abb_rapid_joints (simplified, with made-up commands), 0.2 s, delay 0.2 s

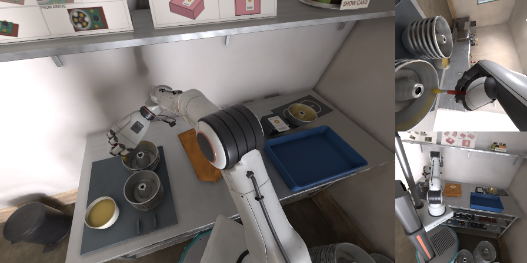R joints -57 42 77 -87 -99 35, 213 669 1070, -27 69 -67, -96 -27 11, 7, tips 20 51 176, 33 80 177, 10 79 180, -15 61 79, -31 60 72. Torso joints 583. Base. Head 26 50. Camera 10 194 1645, 58 28 -77, 44 -90 0
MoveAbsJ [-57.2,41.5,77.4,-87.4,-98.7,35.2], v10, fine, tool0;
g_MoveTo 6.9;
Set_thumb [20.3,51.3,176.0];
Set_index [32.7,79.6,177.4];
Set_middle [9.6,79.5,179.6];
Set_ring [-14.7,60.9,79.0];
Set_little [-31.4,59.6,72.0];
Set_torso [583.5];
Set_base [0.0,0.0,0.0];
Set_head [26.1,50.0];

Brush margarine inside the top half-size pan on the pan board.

MoveAbsJ [-53.3,30.8,95.3,-88.5,-98.7,27.3], v400, fine, tool0;
g_MoveTo 0.5;
Set_thumb [23.5,76.6,166.7];
Set_index [30.0,64.8,171.5];
Set_middle [8.6,69.3,174.6];
Set_ring [-14.2,60.6,79.0];
Set_little [-30.7,59.5,72.2];
